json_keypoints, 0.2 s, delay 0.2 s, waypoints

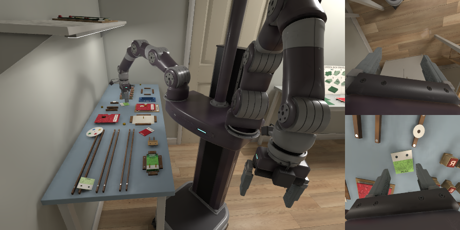R 90 -705 45, 0 0 -100, -19 -98 0, 62. L 271 371 220, 1 0 -100, -54 84 0, 94. Base. Camera 649 416 586, -60 -64 -48, -75 66 6
{"right": {"points": [89.0, -705.3, 165.0, 97.2, -664.7, 45.1, 81.8, -745.3, 44.8]}, "left": {"points": [270.3, 370.7, 340.5, 240.0, 418.9, 220.4, 302.1, 323.3, 220.5]}, "base": [0.0, 0.0, 0.000]}

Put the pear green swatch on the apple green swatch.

{"right": {"points": [95.1, -712.1, 145.9, 103.4, -671.6, 26.0, 88.0, -752.2, 25.8]}, "left": {"points": [270.9, 371.2, 340.1, 240.6, 419.4, 220.1, 302.7, 323.8, 220.2]}, "base": [-0.5, -0.5, -0.001]}
